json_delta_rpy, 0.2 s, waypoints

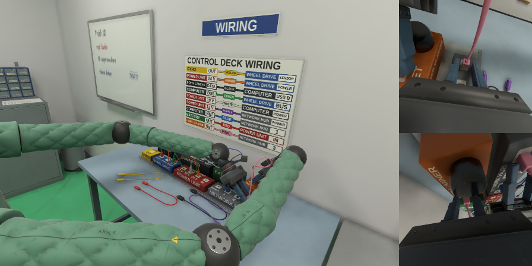R 1008 -303 87, -10 65 -76, -99 -15 0, 28. L 902 -343 62, 11 -73 -68, -99 -15 1, 28. Base. Camera 299 -764 587, 60 73 -34, 78 -62 4

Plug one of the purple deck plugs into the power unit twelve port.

{"right": {"position": {"x": 4.3, "y": -18.3, "z": 20.9}, "rotation": {"roll": -0.1, "pitch": 0.0, "yaw": 0.0}}, "left": {"position": {"x": -2.6, "y": 11.5, "z": 20.8}, "rotation": {"roll": -0.2, "pitch": 1.2, "yaw": 1.0}}}
